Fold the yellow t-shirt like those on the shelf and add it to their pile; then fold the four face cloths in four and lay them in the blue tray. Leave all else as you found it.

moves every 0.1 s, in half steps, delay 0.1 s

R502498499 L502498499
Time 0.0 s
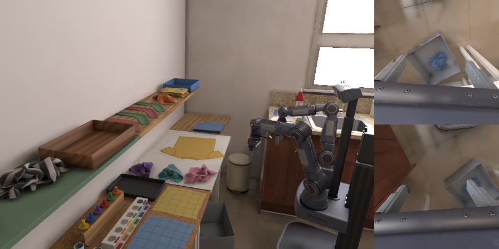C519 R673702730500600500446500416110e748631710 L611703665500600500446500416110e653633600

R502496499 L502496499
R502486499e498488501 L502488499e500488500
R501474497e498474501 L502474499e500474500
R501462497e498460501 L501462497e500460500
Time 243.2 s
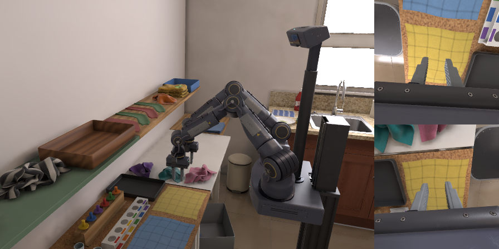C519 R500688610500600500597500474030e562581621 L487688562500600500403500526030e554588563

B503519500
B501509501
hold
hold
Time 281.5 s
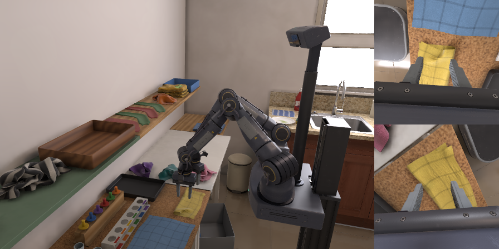C519 R510713598500600500567500426051e552589608 L496704550500600500404500528048e552590559

R494512481500536500500 L496488480
R491510480501536502500 L496488480
R493512479501536502500 L494488481
R493510479500536500503 L494490481
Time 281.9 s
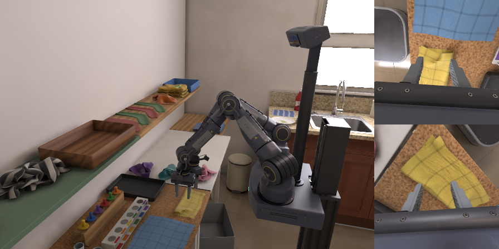C519 R508716594499600500546500411051e550591602 L495702547500600500404500528048e550588557

R494510481500538500500 L495488483
R494510481500536500500 L495488483
R494512481500536500500 L495488483
R494512481500536500500 L494490481
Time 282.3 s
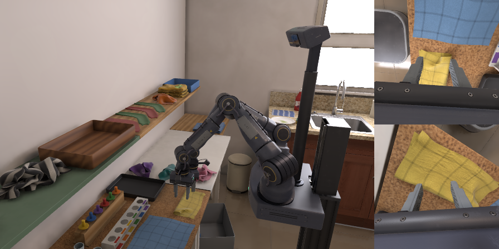C519 R506718590500600500521500402054e549594596 L493700543500600500404500528048e549586554

R493510479500538500500 L494488481e493500494
R493510479500536500500 L494488481e495500493
R492510482500536500500 L495488483e495498493
R494512481500536500500 L495488483e493496490
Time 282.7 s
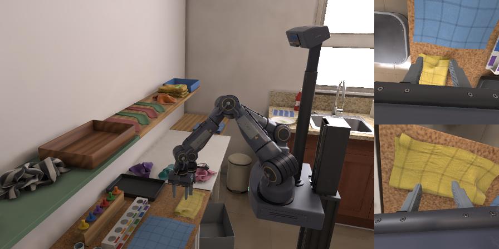C519 R505720586500600500498500400054e548597590 L492698540500600500404500528048e548586553

R493510479500538500503 L494488481e492496491
R494516481500534500500 L495490483e492498492
R497542488501522502500 L497492488e496500495
R501568497 L500496496
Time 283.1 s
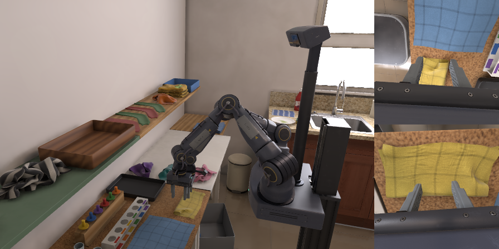C519 R503726582500600500473500404057e546601585 L490696536500600500404500528048e547585551

R503558501
R501532502
R500514500
R503512501
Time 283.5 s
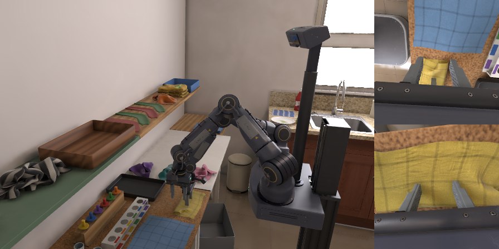C519 R503734583500600501472501404057e543608584 L490696536500600500404500528048e547585551

hold
R503502501
R502504499500500500497
R503502501500500500508
hold
